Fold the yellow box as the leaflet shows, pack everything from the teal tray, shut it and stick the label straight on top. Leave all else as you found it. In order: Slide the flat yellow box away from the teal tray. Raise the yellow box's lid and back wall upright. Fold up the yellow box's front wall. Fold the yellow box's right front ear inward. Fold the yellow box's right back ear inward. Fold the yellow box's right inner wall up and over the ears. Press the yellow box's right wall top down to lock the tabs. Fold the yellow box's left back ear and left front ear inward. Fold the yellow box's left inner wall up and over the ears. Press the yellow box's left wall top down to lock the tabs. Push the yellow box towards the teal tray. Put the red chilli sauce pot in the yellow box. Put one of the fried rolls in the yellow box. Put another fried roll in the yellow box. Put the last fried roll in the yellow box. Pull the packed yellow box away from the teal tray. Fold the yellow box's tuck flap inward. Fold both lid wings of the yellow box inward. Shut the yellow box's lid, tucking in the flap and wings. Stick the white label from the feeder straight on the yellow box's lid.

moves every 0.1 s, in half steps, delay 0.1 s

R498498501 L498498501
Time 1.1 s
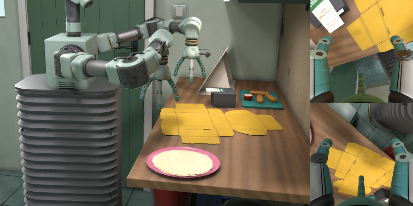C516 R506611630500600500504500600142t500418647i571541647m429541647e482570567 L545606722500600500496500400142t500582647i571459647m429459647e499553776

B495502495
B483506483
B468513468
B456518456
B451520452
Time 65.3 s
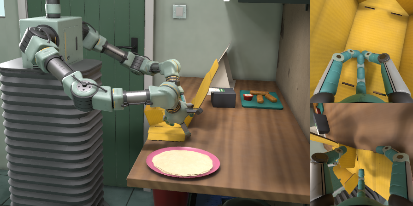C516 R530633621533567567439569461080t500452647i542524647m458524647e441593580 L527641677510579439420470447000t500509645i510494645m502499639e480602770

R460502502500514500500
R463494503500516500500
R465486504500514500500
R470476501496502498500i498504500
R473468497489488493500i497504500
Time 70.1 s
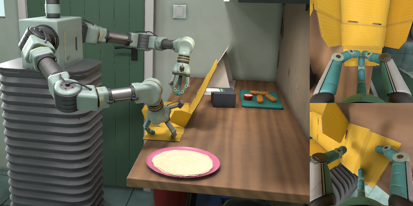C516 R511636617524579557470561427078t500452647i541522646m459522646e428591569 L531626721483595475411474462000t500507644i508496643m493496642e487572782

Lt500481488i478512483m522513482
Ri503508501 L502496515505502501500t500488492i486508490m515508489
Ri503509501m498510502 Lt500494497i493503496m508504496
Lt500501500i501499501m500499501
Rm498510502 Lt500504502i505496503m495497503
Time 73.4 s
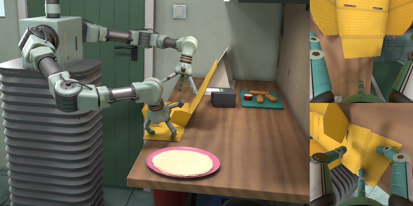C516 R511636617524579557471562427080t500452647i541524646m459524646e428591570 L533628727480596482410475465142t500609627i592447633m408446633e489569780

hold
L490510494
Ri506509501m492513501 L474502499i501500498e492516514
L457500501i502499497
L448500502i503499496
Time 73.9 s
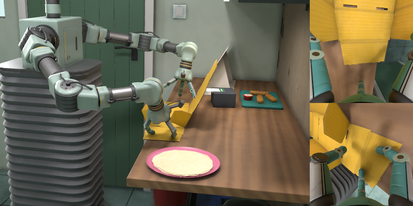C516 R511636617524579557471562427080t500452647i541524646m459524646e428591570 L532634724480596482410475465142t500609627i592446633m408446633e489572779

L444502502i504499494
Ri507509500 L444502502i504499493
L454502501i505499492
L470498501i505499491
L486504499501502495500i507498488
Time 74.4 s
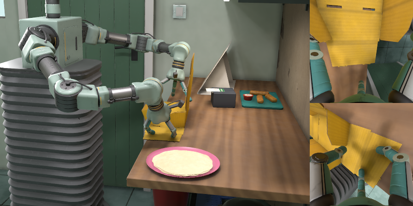C516 R511636617524579557471562427080t500452647i541524647m459524646e428591570 L523634725481596481410475464142t500609627i594445631m408446633e485575786

L496510498503502485500i508497486
Ri507508500 L500514496501502474500i509496484
L501516495501500469500i507497486
Rm491513502 L500512496500500475500i505498489
Ri508508501 L500508496500500484500i503499491
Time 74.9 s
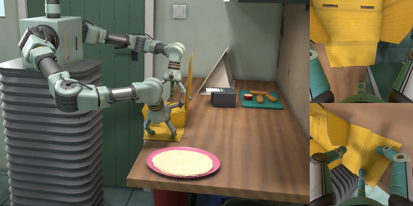C516 R511636617524579557471562427080t500452647i541524646m459524646e428591570 L521636725491598483408485465142t500609627i602442621m408446633e483577790

L507502492i502499492
L520500479i501499493
Rm490513501 L525498467i501499493
L523498459i501499494
L515496457498500501500i501499493
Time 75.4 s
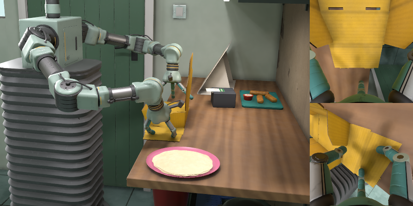C516 R511636617524579557470561427080t500452647i542524647m459524647e428591570 L524637723497598482407491465142t500609627i604440619m408446633e483578789

Rm489513500 L504498459i501499493
Ri507508500 L498498460496500500500i501500493
L496498461496500500500i501500493
L496498468i501500494
Rm489514500 Li501500494
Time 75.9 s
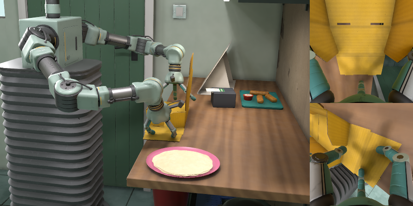C516 R511636617524579557470561427080t500452647i542524647m459524647e428591570 L525637715497598480407490465142t500609627i604440619m408446633e485578783

Ri507507500 Li501500494
Li501500494
L498500497i501500494
Rm489514500 Li501500494
Li500501496
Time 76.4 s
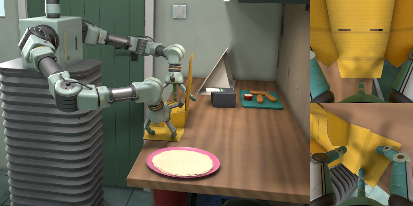C516 R511636617524579557470561427080t500452647i542524647m459524647e428591570 L525637713497598479407489465142t500609627i604440619m408446633e486579782

L499498498t500496503i490506510m501501500
L498496497500500500500i488507513m502502501
Ri507507500 L500494496t500495503m502502500
L498496497t500496503i495503504m500500499
L499498498501500502500t499496503i499501500
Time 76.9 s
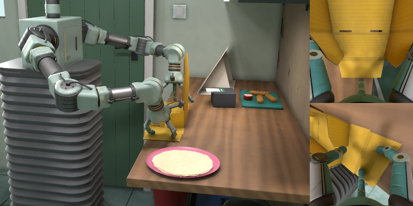C516 R511636617524579557470562427080t500452647i542524647m459524647e428591570 L525636712497598478407490466142t500605629i594445631m412449637e486578782

L496496498499500503500t499496503i500501499
Rm488515500 L496496498
L496494498498500501500t499497502
L496494498t499497502i500502500m502501501
L498492497498500501500t499497502i500502500
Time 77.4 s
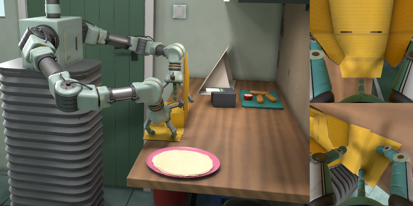C516 R511636617524579557470562427080t500452647i542524646m458524647e428591570 L525635711497597477407489465142t500601633i592446633m411449635e486578782

L498492497t499498502i500502499m502501501
L498492497498500501500t499498502i500502499m502501501
L498494497t499497502i500502499m503502502
Lt499495503i500502499m504502502
L498498497496502500500t499491505i497504500m508504503
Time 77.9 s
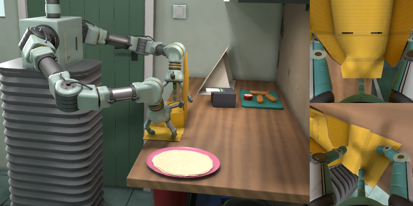C516 R511636617523579557470562427080t500452647i542524646m458524646e428591570 L525634711496597476407488465142t500598635i588448636m415451637e486578782

L498502497489502501500t499491506i497504501m508505504
L499506498485500502500t499491505i496505500m507504503
L500506500482500501500t499488507i494507503m509506505
L501504502486500499500t499486507i495507504m509505505
Ri506506501 L500504500t499489505i495506503m510506505
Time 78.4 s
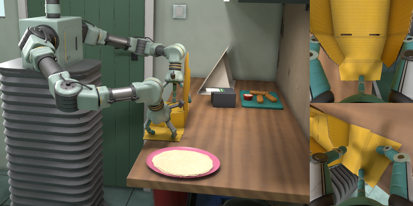C516 R511636617524579557470562427081t500452647i542525646m458524647e428591570 L524634711494595469407483466142t500592640i581452639m424456641e485580784

Lt499489505i495506504m514509507
Rm488516500 Lt498488505i494507504m517512507
Lt498488505i494507504m520513508
Lt498486506i492508505m522515508
Lt498482507i487511507m525516508
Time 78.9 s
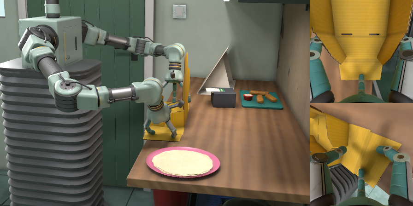C516 R511636617524579557470562427081t500452647i542525647m459524646e428591570 L524634711495595469407484466142t500589641i578453640m428459644e484580784

Ri505506500 Lt498483507m520512507
Lt498488505i492508505m508504504
Lt500493503i488509506m498497500
Ri505505501 Lt500498501i492506505m493494498
Lt500499500i495505504m491493497
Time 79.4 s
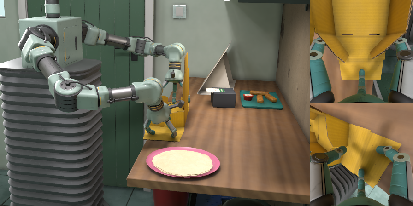C516 R511636617524579557470562427081t500452647i542524646m459524646e429591570 L525634711495595468407484467142t500583645i574454643m440467649e484580784

Lt500501500i497505503m490492497
Rm488516499 Li498504502m489491496
Lt500502500i499504502m488491496
R496508505i504505500 Lt500502499i499504501m488490495
R495486503 Li500504501m487490495
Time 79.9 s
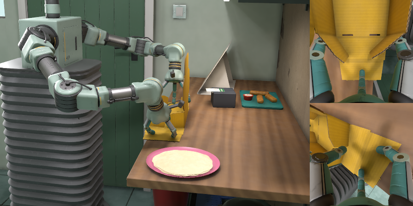C516 R511636617524579557470562427081t500452647i542524647m458524646e428591570 L525633711496595468407484467142t500585645i575453643m439467649e484580785

R482466501502492487500m488516500
R466450497505482469500 L497512499t500502499m487489495
R447446496510470448500i498497500m494508500
R434450494511464434500i496496500m505493500 Li500503501
R428460495509460428500i496496500m510487500 Lm487489495
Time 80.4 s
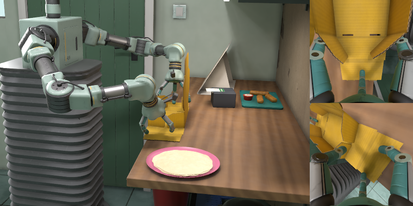C516 R507629617530573561487567427095t500452647i545528647m447539646e422591566 L525633711496595468407485467142t500586644i575453643m438467649e484580785

R427470493508460426500m510487500
R421484495505462424500m507492500
R415504496502466423500m503496500
R416526497498472423500i500499500
R424546495496480429500
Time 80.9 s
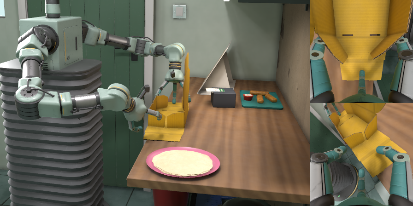C516 R492625616545551573539563432081t500452647i542525647m458525647e399595559 L525633710496595468407484467142t500586644i576453643m437466649e484580785

R449558495495488443500
R480564493498498464500
R502552496499502482500
R509534500
hold
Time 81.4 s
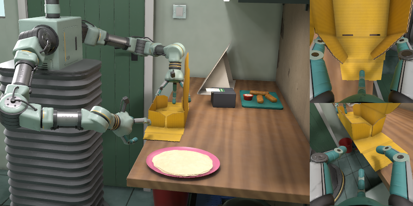C516 R485635615554537575559546434081t500452647i542524647m458524647e384603562 L525633710496595468407484467142t500586644i576453643m437466649e484580785

hold
hold
hold
R515496498
R532494496
R546492492
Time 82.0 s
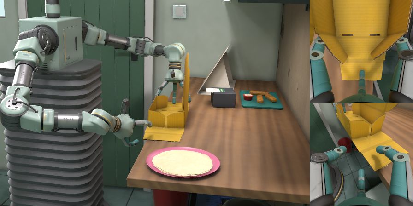C516 R487636615555537575559546434081t500452647i542524647m458524647e385604563 L525633710496595468407484467142t500586644i576453643m437466649e484580785

R546492492
R535494496
R520492498
R507480500498498501500
R505462501498496501500
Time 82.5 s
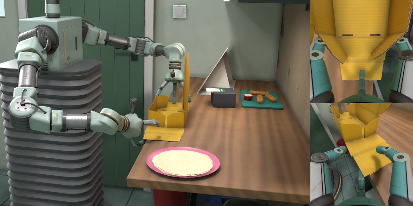C516 R494636614554537575559546434081t500452647i542524647m458524647e392606564 L525633710496595468407484467142t500586644i576453643m437466649e484580785

R511442503497490502500
R523428508495484503500
R533420513495476503500
R541416520493472504500m502499500
R546416529493468504500 Lt500505497i502503499m484488492
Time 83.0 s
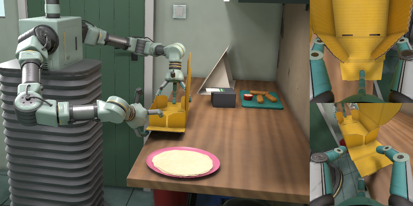C516 R497625614547540579564546438082t500452647i542524647m456525647e398601562 L525633710496595468407484467142t500587644i576451642m437466649e484580785

R547416538493466504500m504499500
R547422547493466504500
R548426556492466502500m505499500
R549432562494468501500
R548438567494470501500m505499500
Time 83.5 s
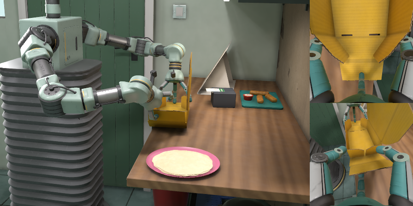C516 R506610622528545585575545452082t500452647i542524647m457525647e418593565 L525634710496595468407485466142t500592641i578451640m431461645e484580785

R543446575496478500500 Lt500489506i492509506m500499502
R535454581m504499500
R525466585 Li493508506
R517476578500498500500
R511486563 Lt500505497i504503498m490493494
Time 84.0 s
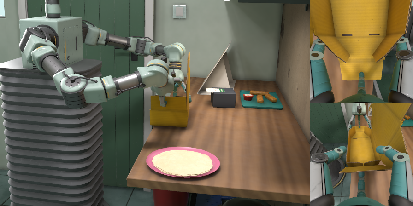C516 R513601635517548586580544460082t500452647i542524647m457525646e434588572 L525633710496595468407485466142t500586644i574451643m432461648e484580785

R505492545
Rm508495501
Rm509494501
Rm509493501
Rm510493501
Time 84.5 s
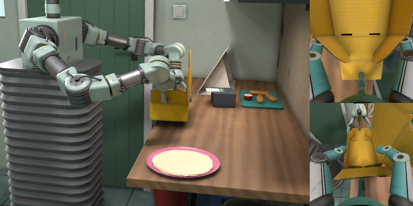C516 R514600640517548586580544459083t500452647i542524647m455527646e437587574 L525633711496594467407484466142t500591641i574450641m432461647e484580786

Rm510493501
R499500510m510493501
R501504497504506500500
R504510484504512500500
R506514471504518500500m508494500
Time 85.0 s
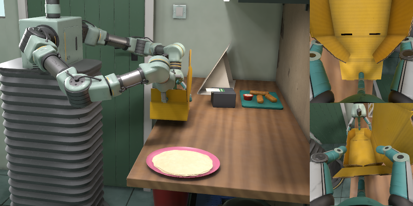C516 R514600640518548586580544459080t500452647i542524647m459524647e437587574 L525633711496594467407484466142t500592641i575449641m432460646e484580786

R506516462503522498500
R507516457502524499500m506497500 Lt500497502i501507502m492496497
R507518457502524499500m505499500 Lt500489506i495510506m499500501
R508516454502522499500m504501500
R507516459500520500500m502501500
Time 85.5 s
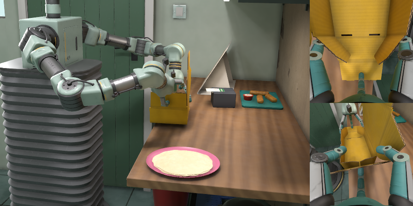C516 R516603632530547583573544449076t500452647i542524647m463520647e431590571 L525633710496595468407485466142t500589643i574451643m430460646e484580785

R504510470500516500500m500502500 Lt500495502i499507502m497498499
R502504483500510500500m499502500 Lt500504497i505503498m491494495
R500500496m497502499
Rm497502499 Lt500501499i501505501m494496497
Rm497502499 Lt500491505i493509505m501500501
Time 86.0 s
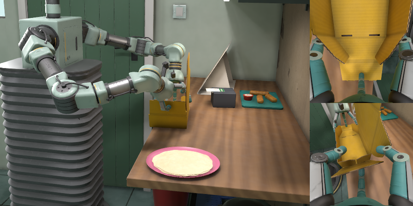C516 R517605627537547581569544443078t500452647i542524647m462523647e427591569 L525634710496595469407485466142t500591642i577451641m429460646e484580784

hold
Rm498501500
Rm498500500
Lt500504497i504502498m491495495
R499498505
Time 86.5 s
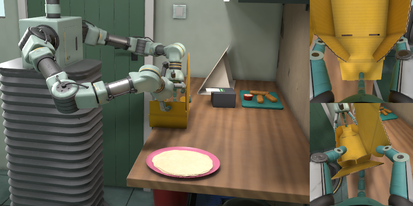C516 R517605627537547580569544443081t500452647i542524647m459525646e427591569 L525634710496595469407485466142t500587645i574452643m430460647e484580784

hold
Lt500491504i494508505m501500501
hold
Rm500499501
hold
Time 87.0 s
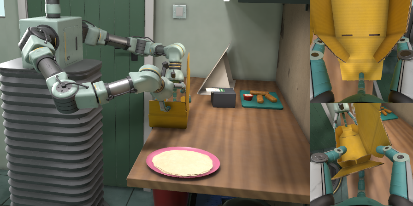C516 R517605627537547580569544443081t500452647i542524647m458525646e427592569 L525634710496595469407485466142t500587644i575452643m430460646e484580785

Lt500504497i504502498m491495495
Rm500499500 Lt500505497
R502498503
R511496503 Lt500492504i494508505m501500501
R520496502
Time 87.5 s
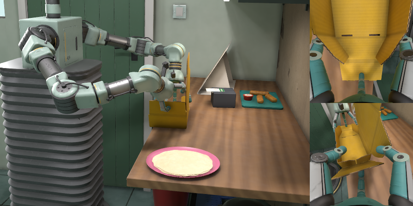C516 R517606627537547580569544443081t500452647i542524647m458524647e427592569 L525634710496595468407485466142t500591641i576451641m429460645e484580785

R526496501m501499500 Lt500491505
R526496501
Lt500494503
R509494508m502500500 Lt500496501i498506502m497498499
R505486525 Lt500505497i504502498m491494495
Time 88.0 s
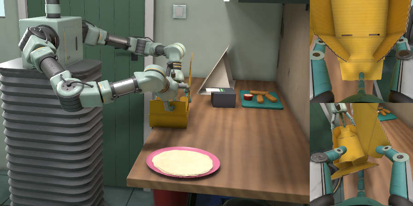C516 R521605627537547581569544443081t500452647i541523647m457523647e431591571 L525634710496595469407485466142t500587645i575452643m430460646e484580785

R504478544i500501500
R505474562m502500500 Lt500502499i501505500m494496497
R504476567500498500500 Lt500491504i494509505m501500501
R503482565500492500500
R499488556500490500500
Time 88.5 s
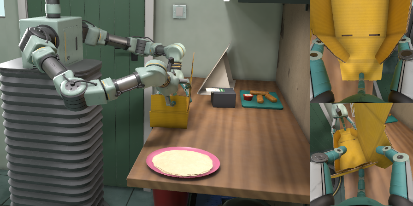C516 R522602635537547581569544443080t500452647i541524647m458525647e433590573 L525634710496595468407484466142t500588643i575452642m430460646e484580785

R498492538 Li495508504
hold
Ri501500499m501498499
R498498504500498500500 Lt500505497i505503498m491494495
Rm500498500
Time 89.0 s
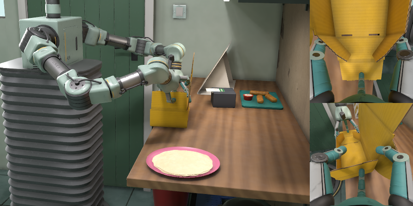C516 R522601641533547582572544446080t500452647i541524646m459525646e437590575 L525633710496595469407485466142t500586644i574452643m430460646e484580785

hold
Lt500491504i494508505m501500501
Ri501501501
R496496509502496499500m499499500
R487496521506484499500
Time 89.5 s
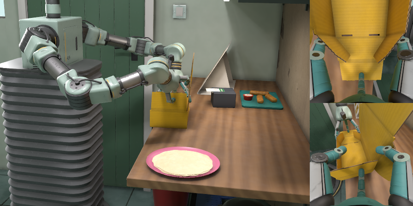C516 R522601641533547582572544446080t500452647i541524646m459524647e437590575 L525634710496595468407485466142t500587644i575452643m430460646e484580785

R476498534512470498500i501501500
R473508541522462494500
R473522529528462493500 Lt500505497i504502498m491494495
R477534497528474493500i499500500
R482542464525486495500
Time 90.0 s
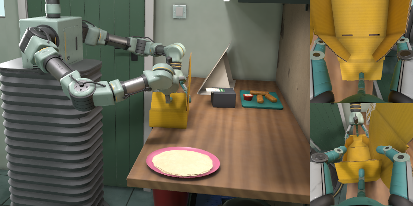C516 R518602646517537591582546466080t500452647i542525647m460524646e439592579 L525634710496595468407485466142t500588643i575452643m430460646e484580785

R485548446519494496500i499499500 Lt500492504i494508504m501500501
R490554446m496501501 Li493509505
R494564465503500501500
R498566488489500501500m497502501
R500570512466500505500t500502500m500501500
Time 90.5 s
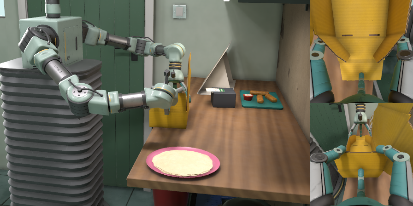C516 R516610638514526596584548475083t500448647i544522647m458523647e437597580 L525633710496595468407485466142t500588644i575452643m430460646e484580785

R501574530443500509500t500506500i493501500m504499500
R500576541423500510500t500516499i482496498m513494498e531466505
R501578546411498509500t500529496i468491493m524488494
R502500499503500501500t500541492i455486486m534483488 L502502499500500500500
R500494493525498495500m534483491
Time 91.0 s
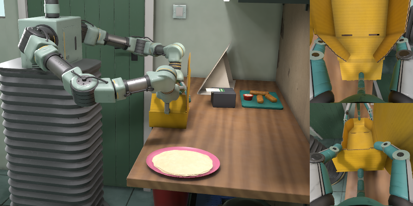C516 R517614641512560579579543456083t500442646i545511645m462520641e442589579 L525633710496595468407485466142t500586644i574452643m430460646e484580784

Rt500528492i473493490m523488493
Rt500506499i496499500m504498501 L497500499t500505497i504501498m491493495
Rt500500501i503503504
Rt500483509i521513512m479512512
Rt500473508i528517510m473516510 Lt500491505i493507505m504503503
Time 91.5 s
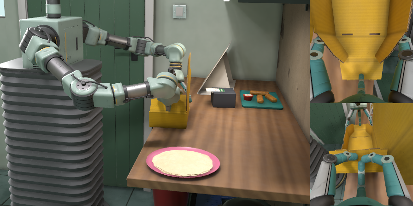C516 R517613640513546588580547464010t500481640i509505637m491505637e440592579 L525634710496595469407485466142t500591642i577453642m425456644e484580785

R498498501t500464505i530517508m470518508 Li492506505
Rt500479500m476514502 Lm507505504
Rt500494499m480512500 Li494505504m505503502
Rt500504500i505503500m483509500 Lt500504496i504500497m494496495
Rt500504500i504502499m486508500
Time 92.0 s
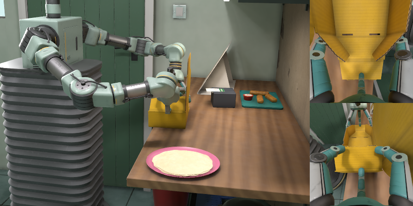C516 R517612640513545588581547464079t500449646i540523647m460523646e440591579 L525633710496595468407484467142t500587645i575454644m429459646e484580785

Ri503502499
Lt500491505i493506505m505503503
Ri499500500m489507500
hold
R496504500496500500500m489507501 L498502501i494506504
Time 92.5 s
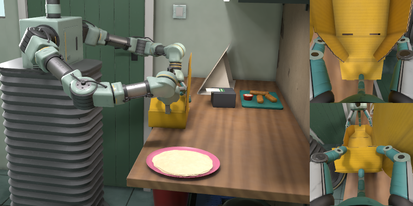C516 R517612640513546588581547464080t500452646i542524646m459524646e440591579 L525633710496595468407485466142t500587644i575454643m427458645e484580785

R495504499488500500500m489506501 L500506500t500504497i504501498m493496496
R490502499478500501500 L500508500
R487502498470500501500m488506501
R486504499466500501500 Lt500491505i493506505m503501502
R485508502464500502500m489504501 Lt500490505i492506505
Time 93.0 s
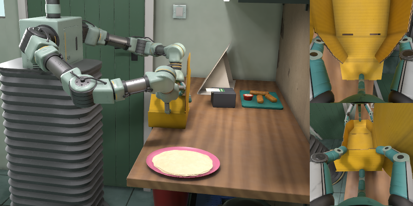C516 R516612639513555583581542459081t500452646i541524646m458527646e440589577 L525634710496595469407485466142t500591641i578453642m426458644e484580784

R486510503465500504500m489502501
R490514506470502503500m491501500
R492516507477502504500m492499500 Lt500504497i503500498m495497496
R494518510481502504500m493497500
R494518510486500503500m495496500
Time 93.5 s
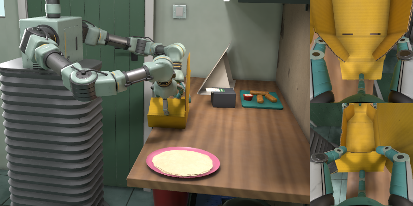C516 R515614639513571570580534451084t500452646i541524646m455529647e441583576 L525634710496595469407485466142t500589643i576454643m426458645e485580784

R494518513486500503500 Lt500491505i493506505m504502503
R495520515489500504500m496495500
R494520517490500503500m496494501
R495522519493500504500m497493501 Lt500495503i497504502m502500501
R494524522496500505500m497492501 L498506501t500503497i503500497m495497496
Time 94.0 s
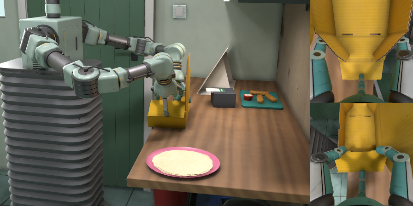C516 R515616639512577562580529448083t500452646i541524646m456528646e443580576 L525634710496595469407485467142t500588644i575454644m426458645e485580784

R494524522498500504500m496492501
R495526524498500504500m496492502
R498498501500500500500m496492502 L499498503500500500500t500491505i493507505m505503503
Rm496492503
Rm497491503
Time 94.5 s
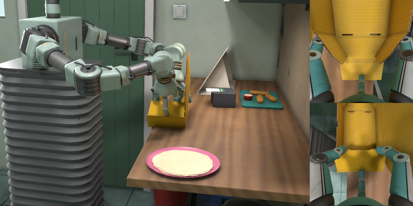C516 R515617640512581558580527446082t500451646i541524646m456525646e444579577 L525634711496595469407485467142t500589642i576454642m425457644e484580784

R498498501
Rt500502500m500495501 Lt500503497i504500497m494496496
hold
Rt500503501m501496500
Rm502496500 Lt500490505i493506505m506503504
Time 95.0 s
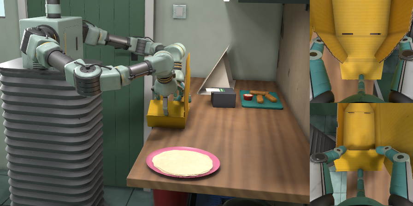C516 R515616639512580559580527446082t500451646i541524646m455522648e444579577 L525634711496595469407485467142t500591641i577454641m424456643e484580785

R496502505503500501500 Lm508504505
Rm503497499
Rt500503499
Rt500503499m504497499 Lt500504497i504500497m494497495
hold
